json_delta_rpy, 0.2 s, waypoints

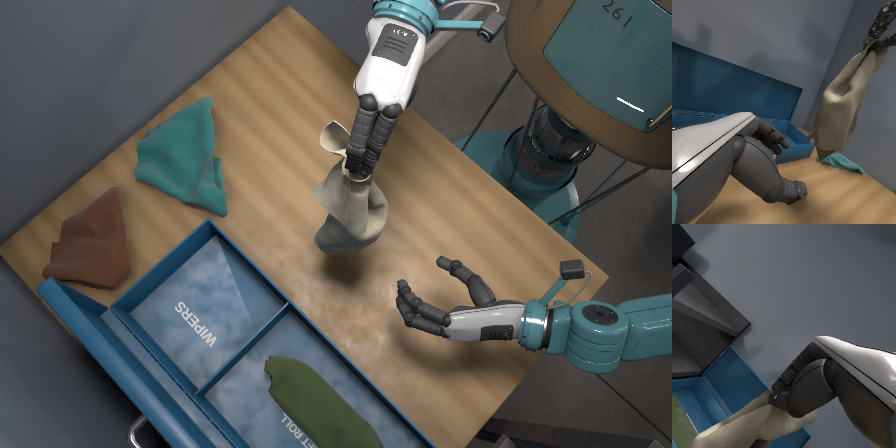R 532 -111 1242, 60 24 -77, 71 29 64, 0, tips 15 31 124, 18 45 123, 5 46 125. L 515 5 1013, -12 -89 -44, -97 20 -15, 54, tips 15 -13 124, 21 -81 126, 4 -82 125. Base. Camera 716 22 1773, -21 -20 -96, -70 72 1

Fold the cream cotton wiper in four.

{"right": {"position": {"x": 0.1, "y": 4.2, "z": 4.0}, "thumb": {"thumb_x": 2.0, "thumb_y": 17.3, "thumb_z": -5.6}, "index": {"index_x": 2.2, "index_y": -9.9, "index_z": -4.7}, "middle": {"middle_x": -0.6, "middle_y": -4.5, "middle_z": -2.4}}, "left": {"position": {"x": 3.0, "y": -6.5, "z": -2.2}, "rotation": {"roll": -6.6, "pitch": 3.4, "yaw": 2.3}, "thumb": {"thumb_x": -0.2, "thumb_y": 0.1, "thumb_z": 0.0}, "index": {"index_x": 0.0, "index_y": 0.2, "index_z": 0.0}, "middle": {"middle_x": 0.0, "middle_y": -0.6, "middle_z": 0.0}}, "base": {"forward": 0.1, "left": 0.0, "turn_left": 0.0}}
